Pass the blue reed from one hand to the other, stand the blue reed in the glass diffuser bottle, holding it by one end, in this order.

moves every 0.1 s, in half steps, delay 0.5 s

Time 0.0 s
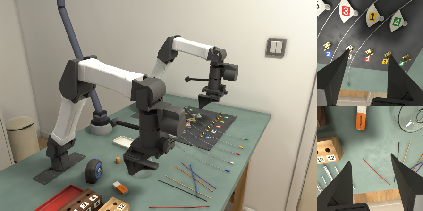C522 R482619412500600502549498587075 L552621540499600498548502588075

hold
R504502499500496500500 L497498494496500499500
R512506498498490500495 L494492485492502497500
R520508497498478502500 L491488475485502496500
R528510498496468502497 L487484465479504495500
R536512501495456505500 L484480452473504493500
R537514507495446507497 L482472440464504490500
R536514510495442507500 L481468428458504489500
R538514509495438507500 L480468422454504490500
R537514507495438507500 L479468418452504490500
R541514505495438507495 L481468416450506490500
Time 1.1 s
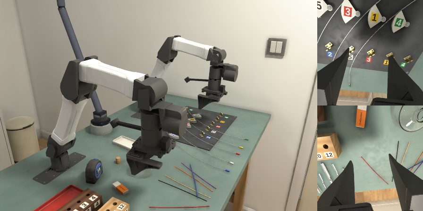C522 R484619413501600501541499591068 L551621538499600495549505587075

R543514505495436507500 L481468416450506490500
R543516505495436507500 L481466416448506491500
R541516507495436507500 L481462414448506489500
R539516507495436507495 L479460414448506489500
R539516505495436507500 L481460414448508489500
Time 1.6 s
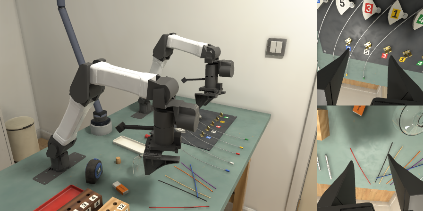C522 R492621415500600499510501599060 L547617528501597475552521583075

R541516503495436507500 L481460414448508489500
R542516501493436505500 L481460414448508491500
R543516503493436505496 L481458416448508491500
R545518504493436505500 L479454416448508491500
R551518503492436503497 L479450416448508489500
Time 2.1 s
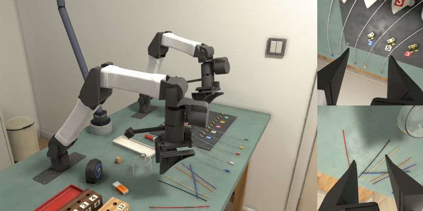C522 R500623417501600497477504597055 L543614516503588453556537574075

R559518504492436501500 L479448416448508489500
R565520504492436499500 L479448416448508489500
R569520505490436497500 L479448416448508491500
R569522505490434497495 L480448420448508491500
R569522505490434497500 L478448422448508491500
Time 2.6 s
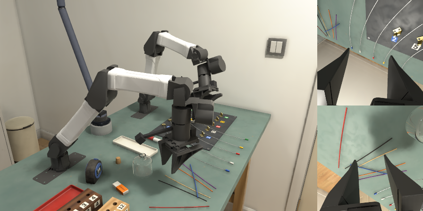C522 R507624419503600495446506584048 L540611504503575434560551561075

R569524505490434497500 L476446424446510489500
R569524505490436497500 L476450424448510491500
R567526505490436497495 L476456422451510492500
R557536507492436501500 L478462420451510492500
R547550508493434505500 L478466422453510494500
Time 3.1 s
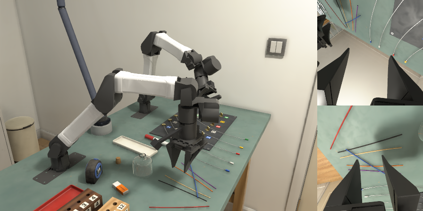C522 R516626421506600493422509561043 L536608492503558418564562546075

R542558511493436507500 L479476430457508495500
R538562511495438507496 L482484440464508499500
R530562512495446509500 L484490454470506500500
R526554511497456506500 L485492466476506501500
R521544509497466504500 L487494475
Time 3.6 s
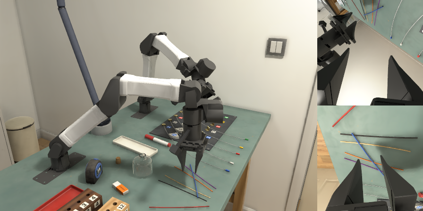C522 R524629422509599493406511532038 L532603480501536407569567527075

hold
hold
hold
R505530509501494504496
R500534512501498504500
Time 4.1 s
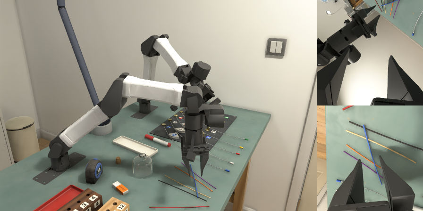C522 R529634423510599493401510506034 L530600473499521402571569514075

R496542515501502506496
R493560521501504506500 L490524497
R493572525501506504496
R495578523
R498576516500504502500
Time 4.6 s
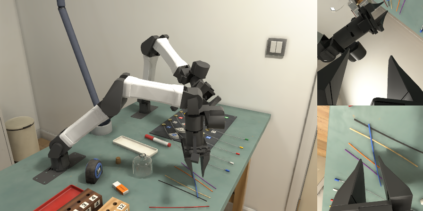C522 R530634423510599493401511501030 L530598472500517402572569512075

R507560509
R512546502
hold
R512544502499502496496
hold
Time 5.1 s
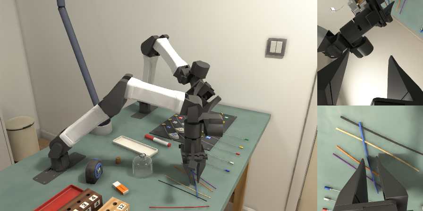C522 R527644426505600493400506503022 L530598472500517402572569512075

R514544502499502494496
hold
R519544504501500494496
hold
R523544503501500494497
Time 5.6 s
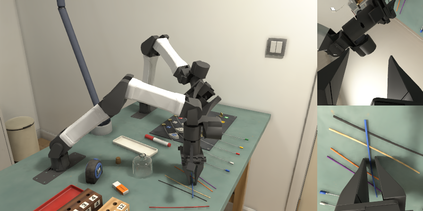C522 R526645426505600493400505504018 L530598472500517402572569512075

hold
R527542503501500492497
hold
hold
R511544505
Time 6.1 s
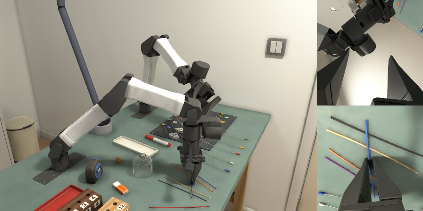C522 R525645426504600492400504505006 L530598472500517402572569512075

hold
hold
R497514506 L490522497501504504500
R495482507504500503500 L487520496499504504500
R494452503510508501500 L487518490496504502500
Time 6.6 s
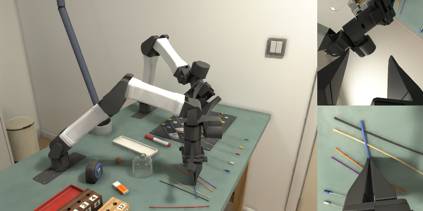C522 R528644426509599491401509505002 L530598472499517402572569512075

R492420501516518496500 L484514486492504503500
R494386501523530487500 L485510478488502502500
R484368502530538482500 L486506472484500500500
R468368500536546481500 L485502466480500501500
R456370502540550481500 L483496460476500499500
R442382507540552483500 L482490458471500498500
R437400514542550484500 L482484458467500498500
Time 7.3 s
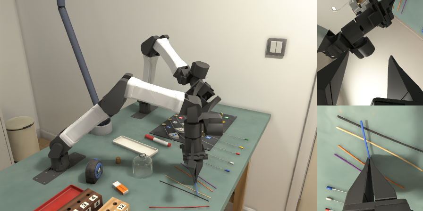C522 R529638426511599494401511507002 L530597471499515401572568510075

R445410515542548482500 L486466453463500495500
R453422512542548480500 L490452451459500493500
R459424509542548478500 L490448451459502491500
R461420507541550476500 L488446451459502491500
R461412507541550475500 L489442449459502491500
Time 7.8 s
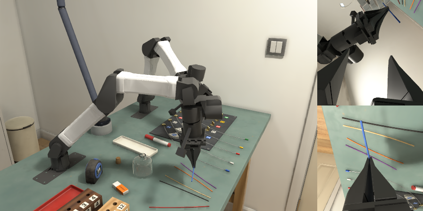C522 R525622424520598507407517533002 L526596465497504400573568500075

R461406507541550475500 L491440449459502491500
R463408509539546475500 L494442450459502493500
R465416511537544477500 L498450454463502495500
R471434512532536482500 L499460462467502496500
R481448511526528485500 L500468470473500497500
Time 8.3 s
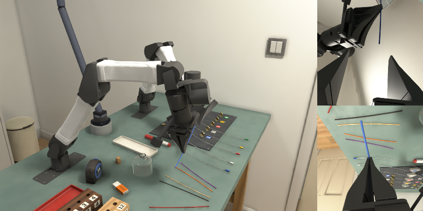C522 R516610424531593520421514559002 L523593458495486401575565487075

R491464509 L501472478478500499500
L500476484482500498500
hold
L501484490
hold
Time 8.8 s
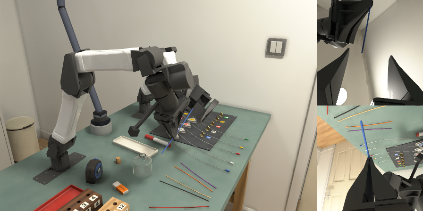C522 R509597424547584526440509579002 L522587450492470405577558475075

hold
L500492482498498500500
L499486474502496500496
L489464461
L483452448502496498496
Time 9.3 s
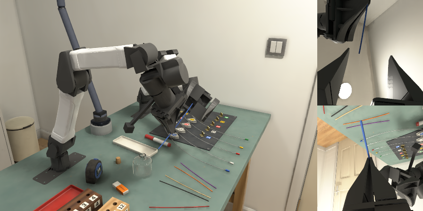C522 R508595425549582528444505582002 L522584449491464407578556471075

L485464433504496499500
L493482428506494501496
L501498433508494501500
L510522440510492503496
L514540454
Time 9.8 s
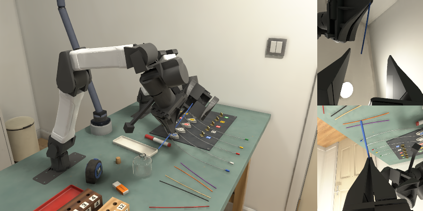C522 R509595425549582528444505583002 L521582447491463407578555470067

L514542466515494506496
hold
L508520481506496503496
L506514483
L506514483504496499496
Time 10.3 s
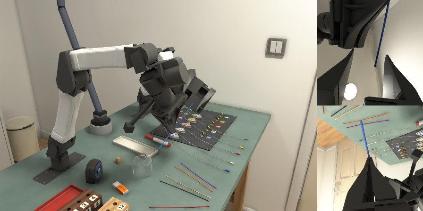C522 R509595425549582529444505583002 L518574438490461408579553469059

hold
L504514483504498499496
hold
L504514485504498501496
hold
